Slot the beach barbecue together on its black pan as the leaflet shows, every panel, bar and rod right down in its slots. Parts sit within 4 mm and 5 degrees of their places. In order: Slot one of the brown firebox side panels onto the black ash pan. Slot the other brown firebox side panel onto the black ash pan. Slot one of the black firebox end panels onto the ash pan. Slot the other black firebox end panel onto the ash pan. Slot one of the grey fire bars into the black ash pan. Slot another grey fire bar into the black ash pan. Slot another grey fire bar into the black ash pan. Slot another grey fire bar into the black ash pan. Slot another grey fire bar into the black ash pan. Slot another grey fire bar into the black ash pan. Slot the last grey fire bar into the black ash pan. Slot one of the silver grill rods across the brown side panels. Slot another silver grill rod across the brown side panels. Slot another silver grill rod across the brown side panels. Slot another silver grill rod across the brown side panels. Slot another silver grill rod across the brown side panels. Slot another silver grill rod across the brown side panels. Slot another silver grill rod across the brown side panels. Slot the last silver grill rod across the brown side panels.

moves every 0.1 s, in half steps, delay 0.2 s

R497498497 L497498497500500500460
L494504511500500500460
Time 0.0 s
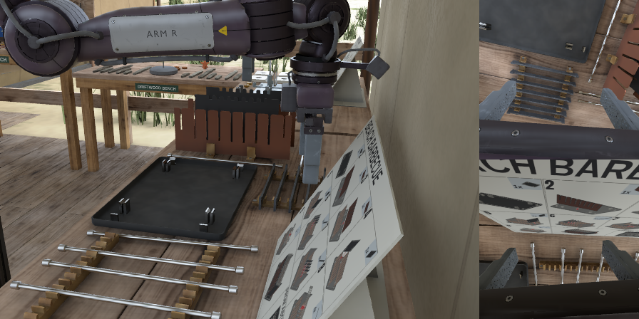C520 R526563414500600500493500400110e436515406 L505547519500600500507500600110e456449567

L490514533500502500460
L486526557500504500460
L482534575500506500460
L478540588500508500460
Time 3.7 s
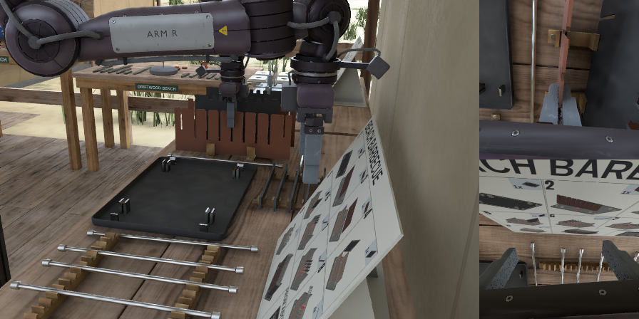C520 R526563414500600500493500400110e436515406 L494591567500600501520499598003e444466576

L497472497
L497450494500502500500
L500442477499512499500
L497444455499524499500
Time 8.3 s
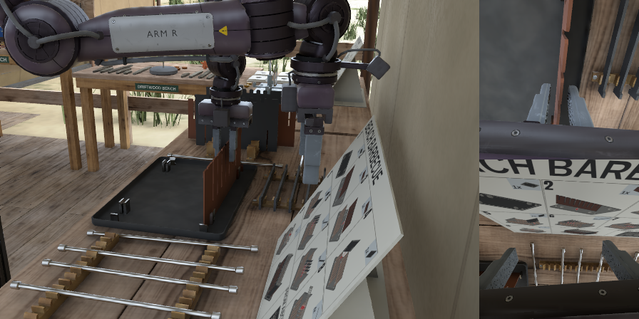C520 R526563414500600500493500400110e436515406 L492589495500600500598500480022e469469546

L505462581500464500500e469472560
L506478602500456500500
L506482607500452500500
L507482606500452500500
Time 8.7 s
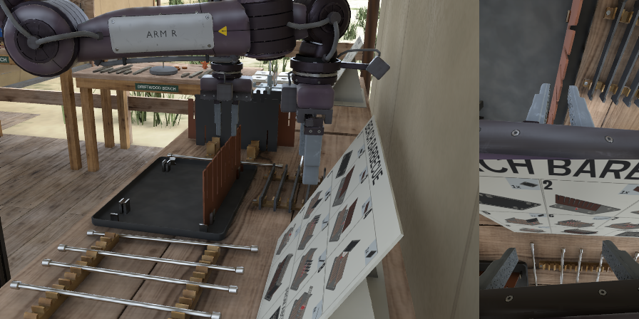C520 R526563414500600500493500400110e436515406 L493577506500600500600500495029e464461557

L506484605501452501500
L506484605501454501500e459488538
L507484603500454500500
L507484603500452500500
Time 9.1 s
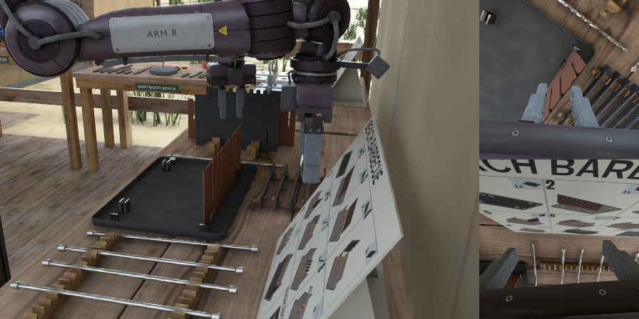C520 R526563414500600500493500400110e436515406 L495574530500600500595500532030e452459571

L506484605500452500500
L507484606501452499500
L505486606503452500500
L506488605501454501500e489498506
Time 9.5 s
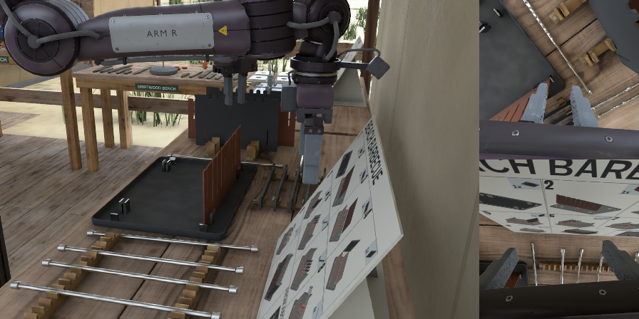C520 R526563414500600500493500400110e436515406 L497570553500600499577501564030e441457579

L506490605500454500500e500500503
L507496603500454500500e504504496
L506504599501454501500e516510487
L505512581503462500500
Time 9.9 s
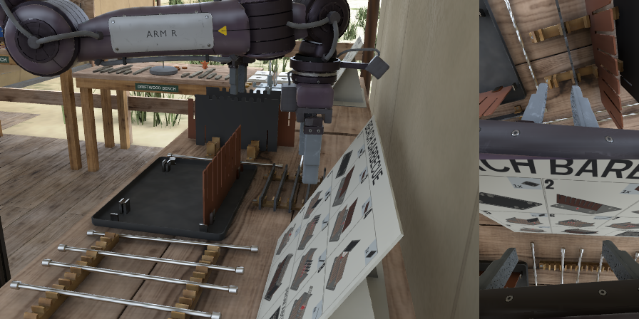C520 R526563414500600500493500400110e436515406 L499568578500600500549500587030e436457582

L502520552501476499500
L500518525501488499500
L499506507
L499498499
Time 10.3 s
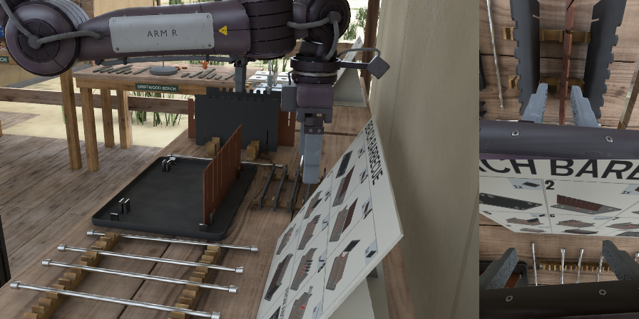C520 R526563414500600500493500400110e436515406 L500571596499600500523500597030e439460580

L497496497500500500500
hold
hold
L499520499
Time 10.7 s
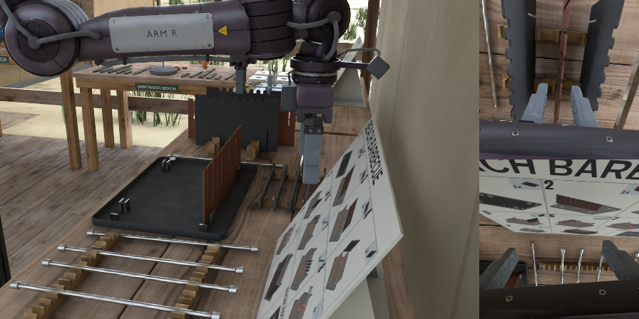C520 R526563414500600500493500400110e436515406 L500572597499600500521500598030e440461579

L499542499
L497554497501500499500
L499556496
L497554497
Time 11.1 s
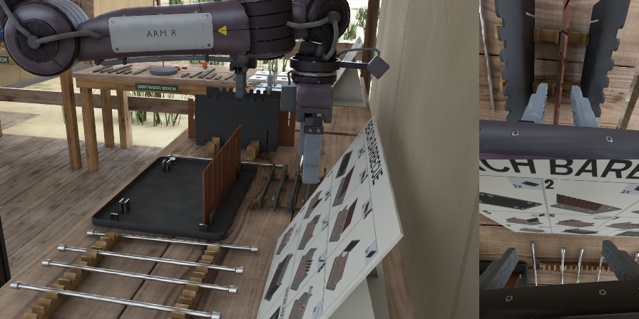C520 R526563414500600500493500400110e436515406 L500577597499600500521500598030e442463578

L496546496499500499470
L496526499
L496508499
hold
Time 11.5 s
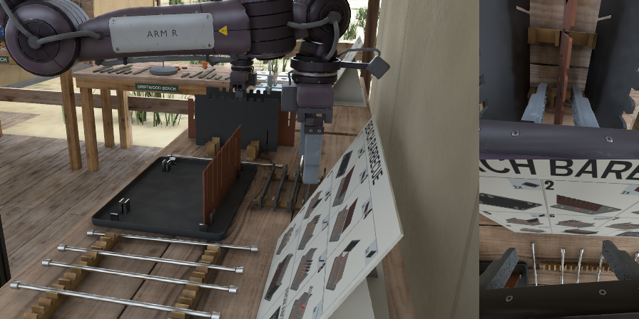C520 R526563414500600500493500400110e436515406 L501590597500600500521500598030e446471573

hold
hold
hold
hold
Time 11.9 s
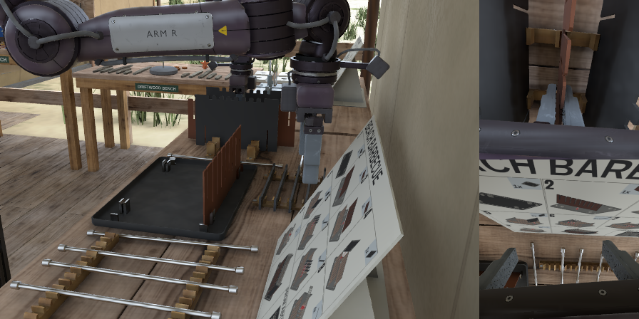C520 R526563414500600500493500400110e436515406 L501591597500600500521500598003e446473572

hold
L497474497
L497450497
L499426496e487456521
L496408496e485450521
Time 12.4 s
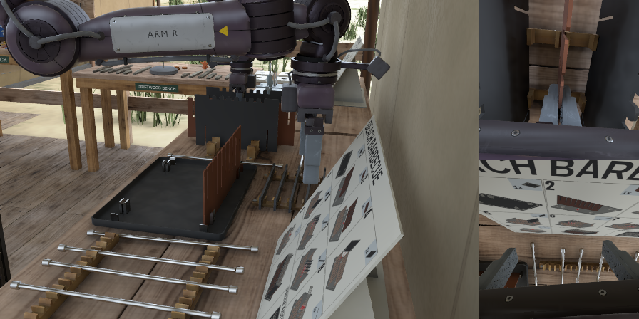C520 R527563414500600500493500400110e436515406 L501589597500600500521500598003e446471573

L493396493e476450527
L491390486501504499500e468454524
L487390479500508500500e463462526
L484394470499512499500e458468523
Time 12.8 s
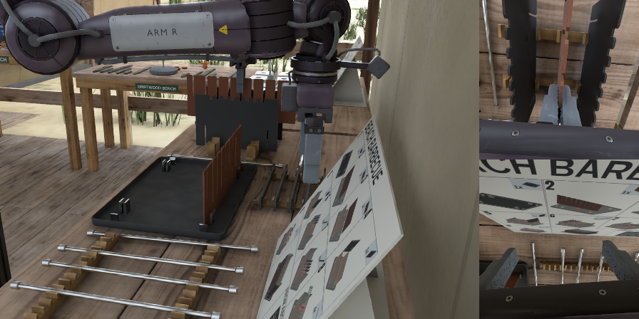C520 R526563414500600500493500400110e436515406 L500570596500600500521500598003e439460580

L472408455499520499500
L462422436499530499500
L452456421500536500500
L447484411500540500500
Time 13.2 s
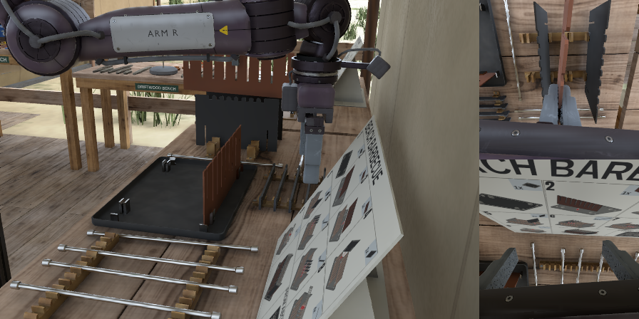C520 R526563414500600500493500400110e436515406 L496549589500600500534500594003e427453586

L446502407500544500500
L446510407500544500500
L445514408499542501500
L443514410499542501500
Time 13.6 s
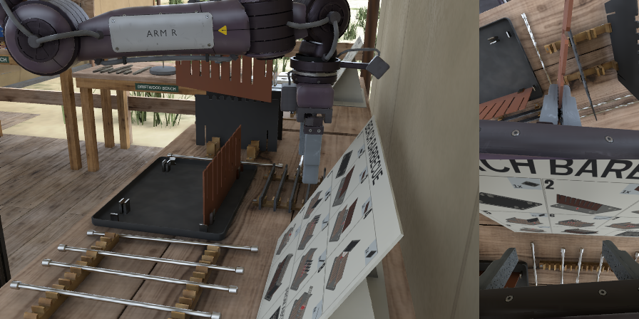C520 R526563414500600500493500400110e436515406 L485548570501600501562499578003e418454588

L443512410500542500500
L443512407499542499500
L443512407497542500500
L443512410499542501500e544496490
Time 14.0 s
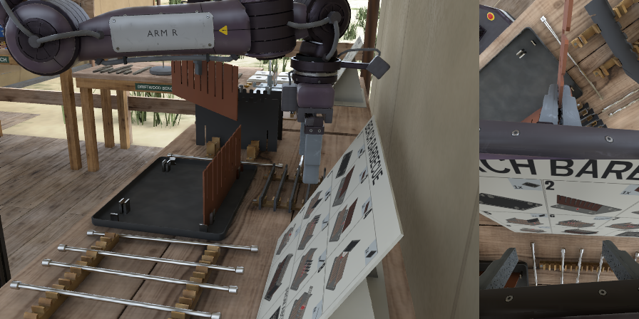C520 R526563414500600500493500400110e436515406 L473552550501600501584499554003e416455589

L446512410500544500500
L447510411500544500500
L443514410499542501500
L445520411500540500500e578520464
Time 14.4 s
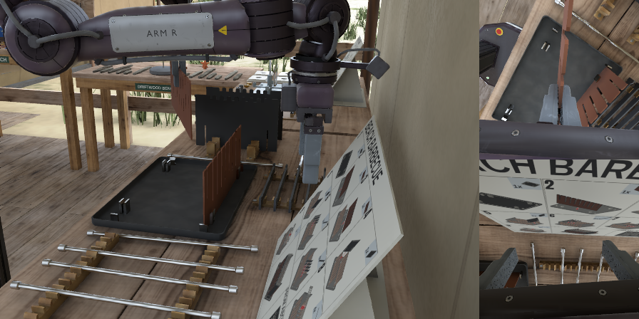C520 R526563414500600500493500400110e436515406 L461557530501600500598499522003e424454587

L447534417500538500500
L454550427499534501500
L467566445499526501500
L477572463500516500500
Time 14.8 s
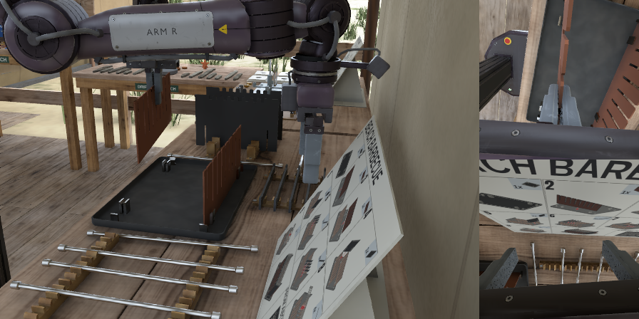C520 R526563414500600500493500400110e436514406 L450565511500600500600500491003e442459578

L486562483500508500500
L493542496e511522483
L497518500500500500500e508506491
hold
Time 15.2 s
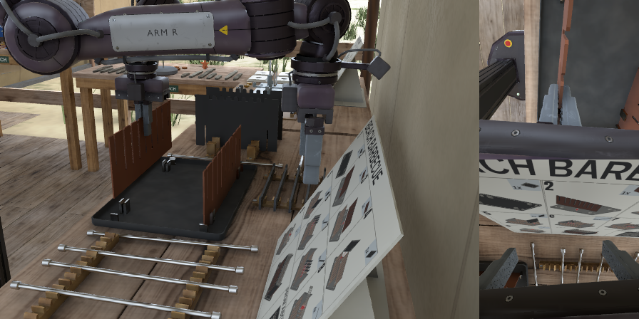C520 R526563414500600500493500400110e436514406 L446580504500600500598500480003e451470569

hold
hold
L499506501
L499518504e492514503
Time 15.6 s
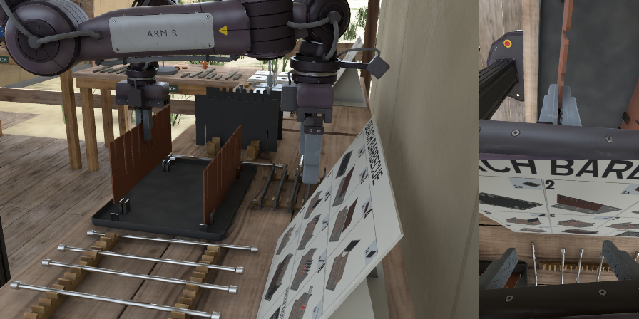C520 R526563414500600500493500400110e436515406 L446582504500600500598500480003e452471568

L496522504e487522501
L499520501e492518500
L499524499
L497526497
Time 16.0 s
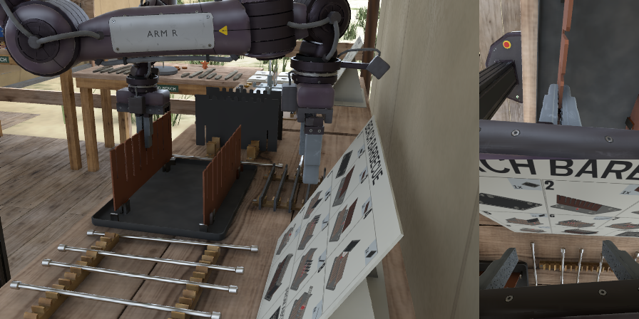C520 R526563414500600500493500400110e436515406 L446587505500600500598500480003e451474568

L499514499
L499498499
hold
hold
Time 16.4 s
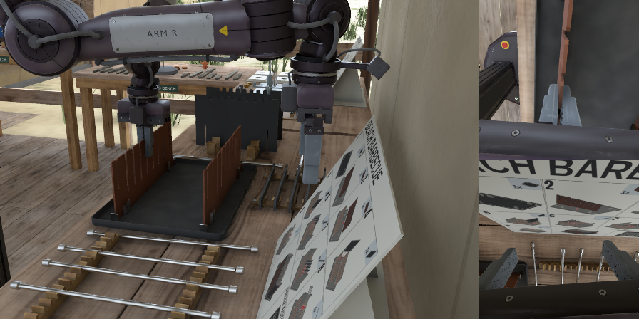C520 R526563414500600500493500400110e436515406 L446592505500600500598500480003e451477567

hold
hold
L499496499
hold
hold
L499494499
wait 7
L497498497500500500519
hold
hold
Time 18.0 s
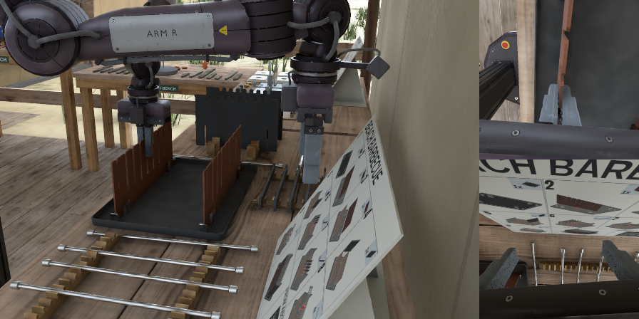C520 R526563414500600500493500400110e436515406 L446592505500600499598500480003e451477567

hold
hold
hold
L499494501
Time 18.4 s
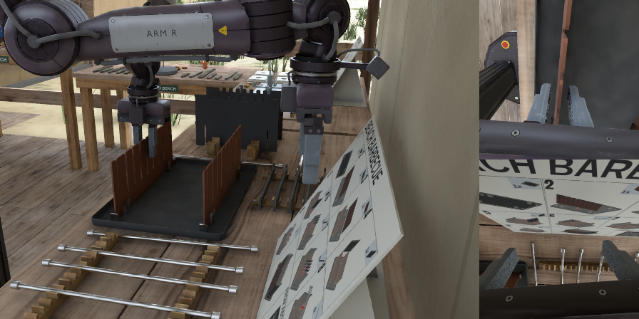C520 R526563414500600500493500400110e436515406 L446592505500600499598500480022e451477567

L497476500
L499456501500502497508
L503440508501504499500
L511438523500510500500
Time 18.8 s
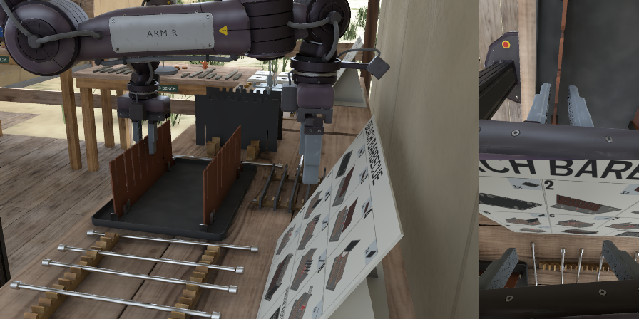C520 R526563414500600500493500400110e436515406 L446589505500600499598500479022e450476568

L527454552500522500500
L540474579500532500500
L546484590500538500500
L547484592500538500500
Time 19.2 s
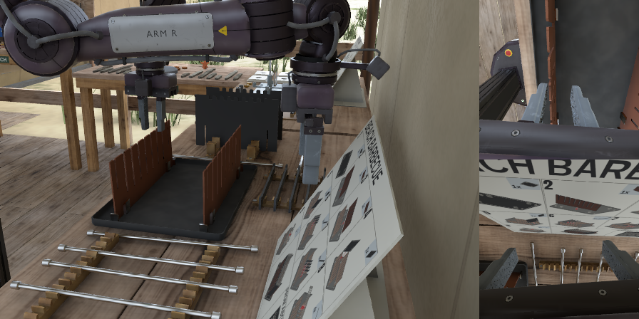C520 R526563414500600500493500400110e436515406 L451578514500600499595499467030e444468575

L547484589501538499500
L548484588501540499500
L548486588503540500500
L547486589501538501500
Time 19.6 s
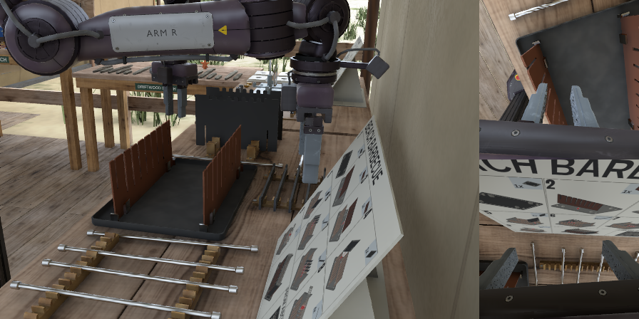C520 R526563414500600500493500400110e436515406 L461574534500600499581499441030e430460584

L547486589500538500500
L548486590501540499500
L547486589501540499500
L547484589500538500500
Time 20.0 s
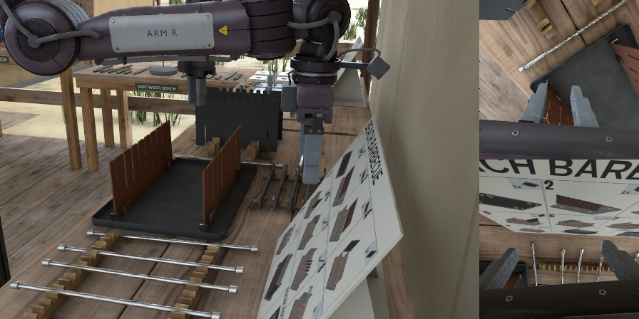C520 R526563414500600500493500400110e436515406 L472572555500600499560500420030e422458587

L547484589500538500500
L548486588501540499500
L547488589501540499500
L547488589501538499500
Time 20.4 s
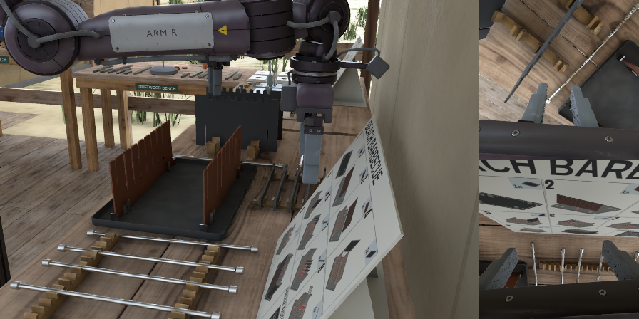C520 R526563414500600500493500400110e436515406 L483569575500600499534499406030e422457587

L547488589501538499500e554498480
L546490588501540499500
L547492586501538499500
L540496579501534501500
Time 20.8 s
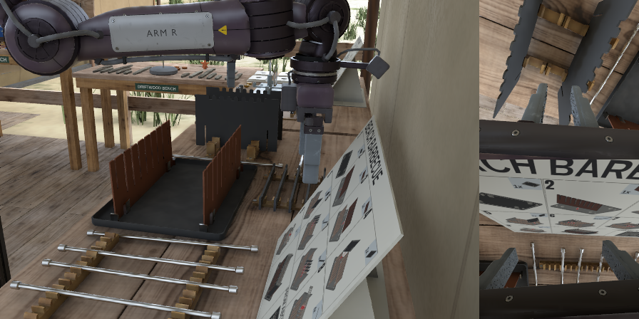C520 R526563414500600500493500400110e436515406 L494567595500600499505499400030e430457585

L531502559501526499500
L520506537501516499500
L504502518501508499500
L497496503501502499500
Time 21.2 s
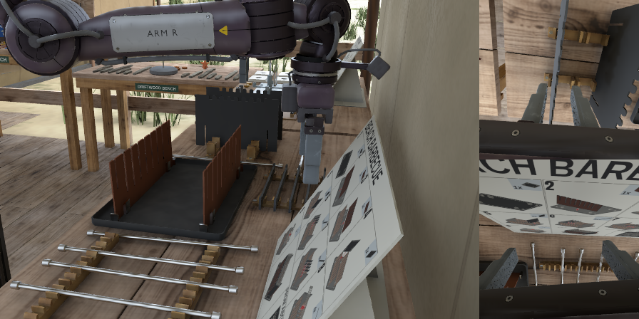C520 R526563414500600500493500400110e436515406 L503567611500600499482499402030e444460577

L493496499
hold
hold
hold
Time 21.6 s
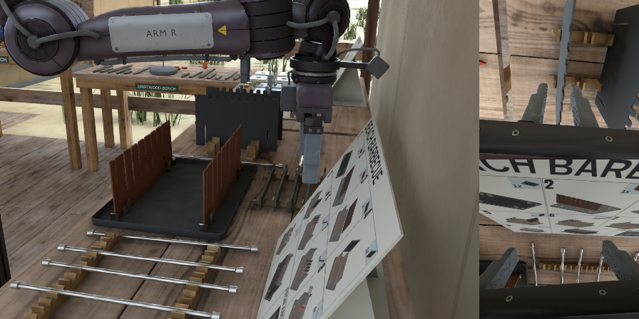C520 R526563414500600500493500400110e436515406 L504568613500600499480499402030e447462575

hold
L493496496
hold
hold
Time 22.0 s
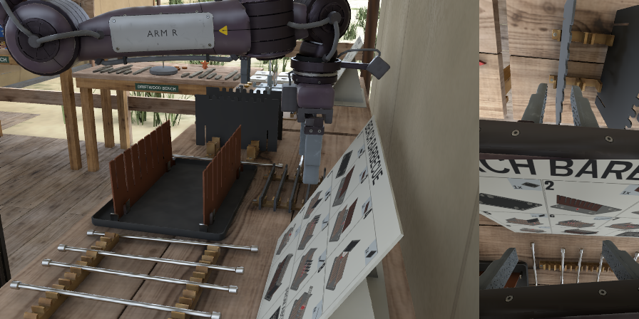C520 R526563414500600500493500400110e436515406 L504568612500600499480499402030e447462574

hold
hold
L497516494
L497538492
L497552494
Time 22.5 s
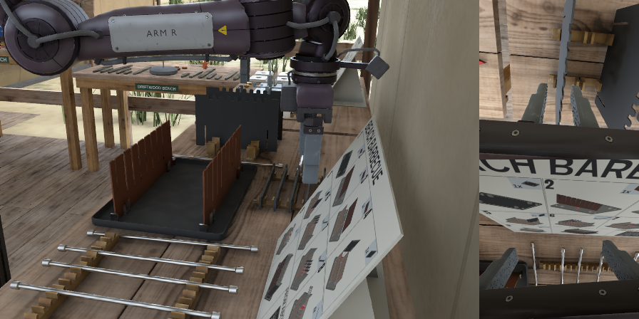C520 R526563414500600500493500400110e436515406 L504568612500600499480499402030e446462575

L497556497
L496554496
L496546496503502500470
L494526497
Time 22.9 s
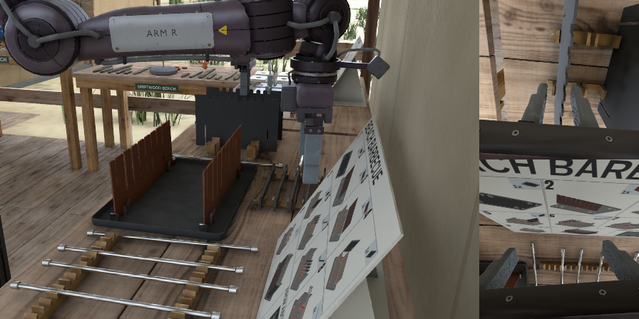C520 R526563414500600500493500400110e436515406 L504579612500600499480499402030e450471569

L496508496
L494498497
hold
hold
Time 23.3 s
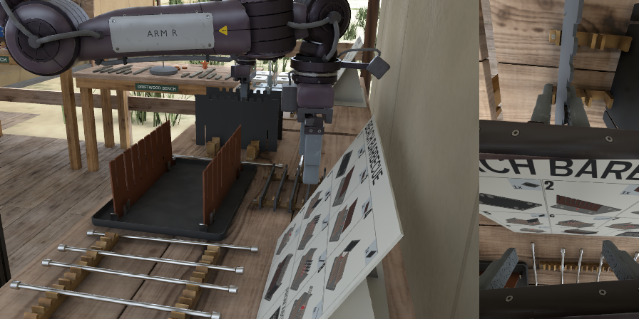C520 R526563414500600500493500400110e436515406 L504586612499600500479500402009e452479564

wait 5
L493494499
hold
hold
hold
L494470497
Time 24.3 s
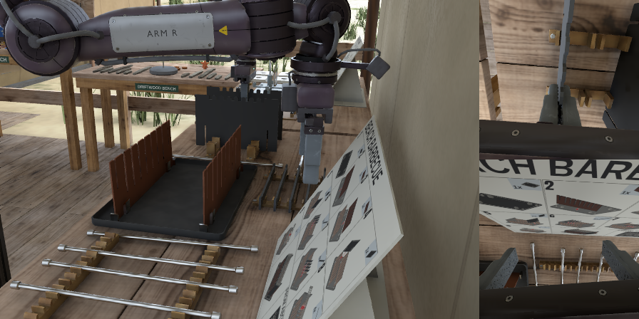C520 R526563414500600500493500400110e436515406 L504586612499600500479500402003e452479564

L494446497
L494422497
L493404493
L491390486
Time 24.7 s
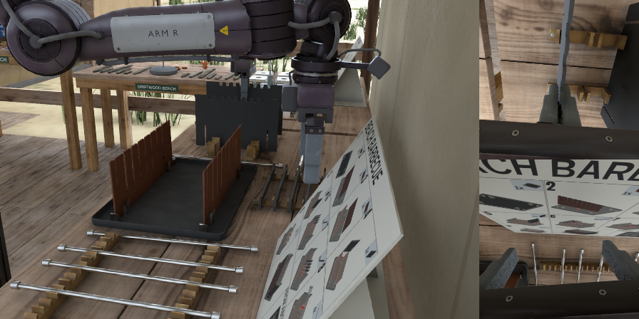C520 R527563414500600500493500400110e436515406 L504580612499600500479500402003e451473568

L490388473
L486392460
L480400446
L473416428
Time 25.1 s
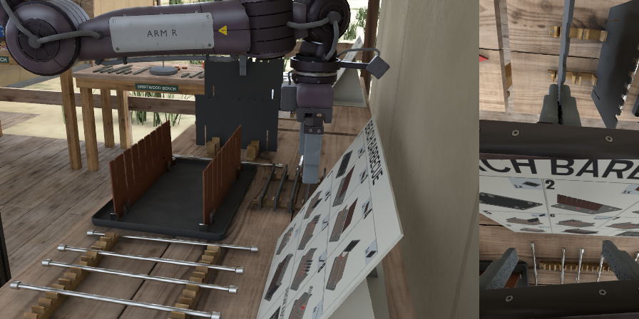C520 R526563414500600500493500400110e436515406 L502559609499600501479501402003e441457579

L467434414
L466454404
L463470398
L463484395
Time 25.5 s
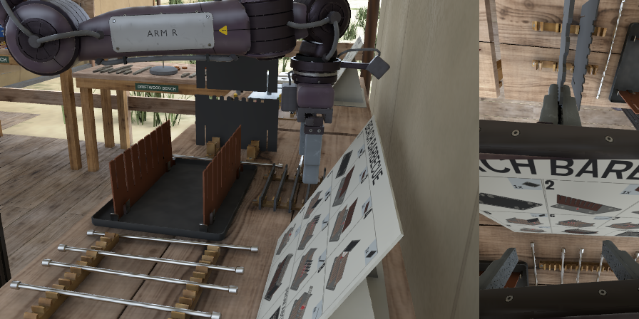C520 R526563414500600500493500400110e436515406 L496544594500600501480501402003e427451586

L463494395
L460500395
L459504397
L460504398
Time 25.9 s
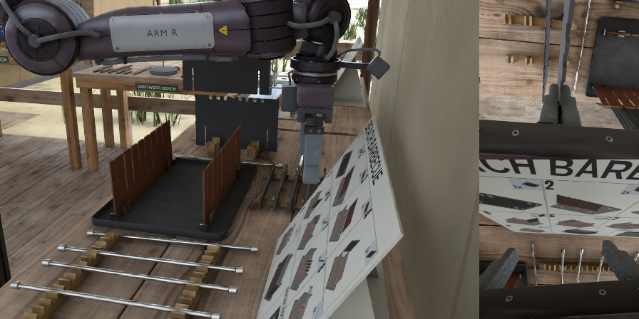C520 R526563414500600500493500400110e436515406 L489542571500600501480501402003e420452588

L463506398
L463512401
L464516411
L473520434
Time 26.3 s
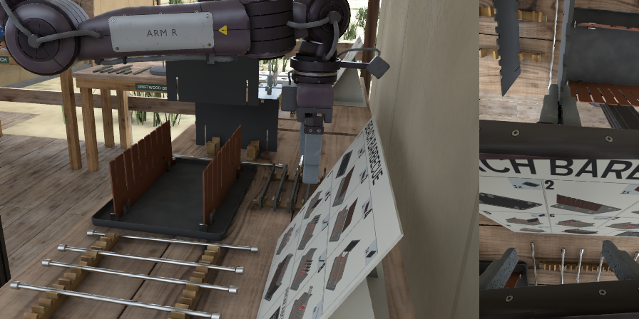C520 R526563414500600500493500400110e436515406 L481545549500600501480501402003e421453588

L483520460
L490510482499500501500
hold
L497492500
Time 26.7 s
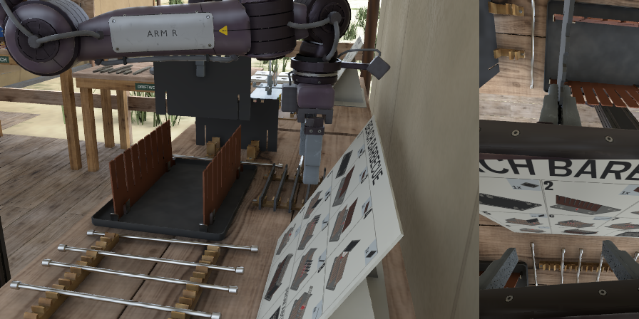C520 R526563414500600500493500400110e436515406 L476551537500600500479500402003e428454585

hold
hold
hold
L500494497
L501496496
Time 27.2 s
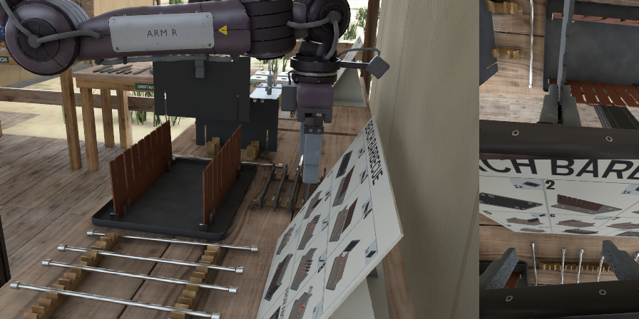C520 R526563414500600500493500400110e436515406 L476551537499600500480500402003e428454585

hold
hold
hold
L497504500
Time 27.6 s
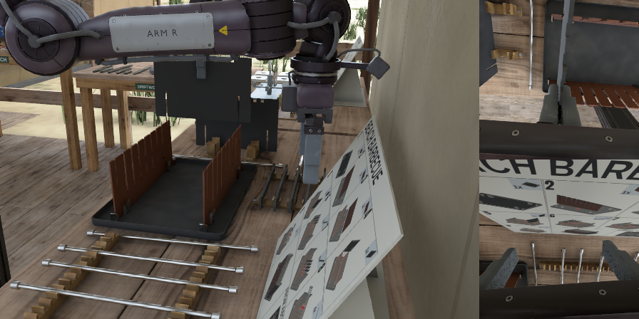C520 R526563414500600500493500400110e436515406 L476551537499600500480500402003e429454585

L499518501e517498494
L499526501
L500528500
L496542499
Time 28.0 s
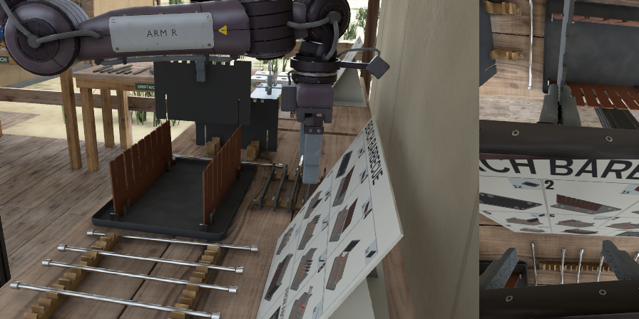C520 R526563414500600500493500400110e436515406 L476554537499600500480500402003e430454585

L497554497
L497550497
L497538497
L497532497
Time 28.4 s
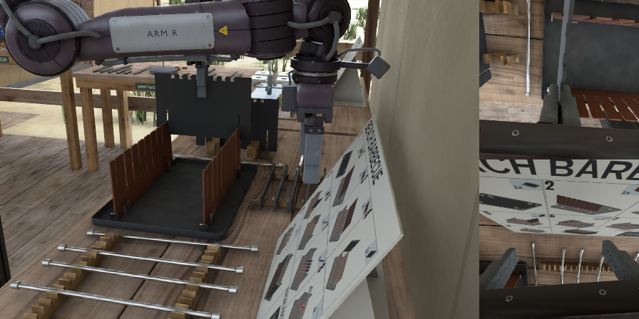C520 R526563414500600500493500400110e436515406 L477565537499600500479500402003e434456583

L497532497
L496540499
L496546499
L497546500e531518477
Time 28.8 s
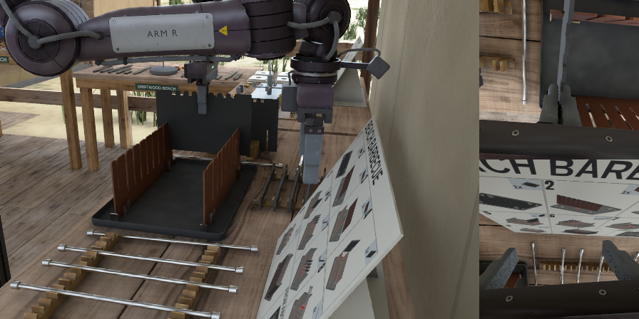C520 R526563414500600500493500400110e436515406 L477575537499600500479500402003e438460581

L499536499
L497516497
hold
L496494499
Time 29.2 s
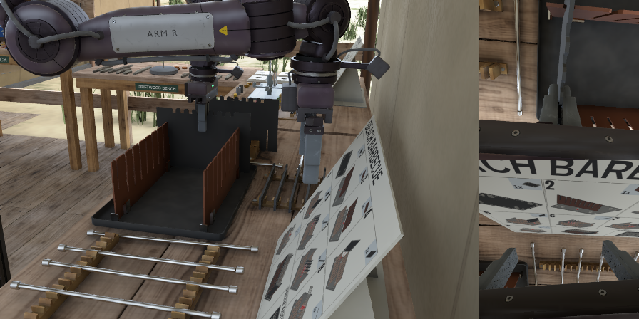C520 R526563414500600500493500400110e436515406 L477587537499600500479500402003e443464577

hold
L499498499500500500519
hold
hold
